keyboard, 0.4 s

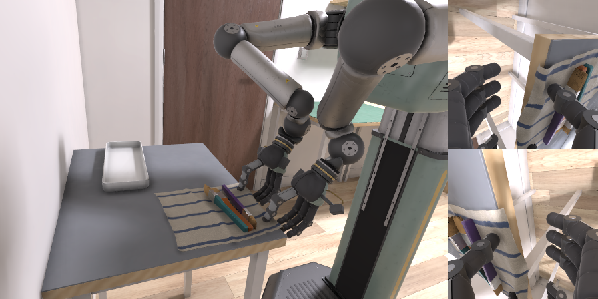R 115 387 685, -49 82 -31, 79 56 26, 57, tips 0 -39 145, 23 36 147, 0 36 147, -23 36 146. L 168 387 552, -56 82 -14, -74 -57 -37, 57, tips 0 39 145, 23 -36 146, 0 -36 146, -23 -36 146. Base. Camera 380, 3 36 93, 100 -9 0

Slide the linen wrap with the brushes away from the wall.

R> d3 r3 w1 x5 thumb 0 -3 0 index 0 -1 0 middle 0 -3 1 ring 0 -1 0 L> d2 r2 w1 x15 thumb 0 2 -1 index 0 2 0 middle 0 1 0 ring 0 1 0
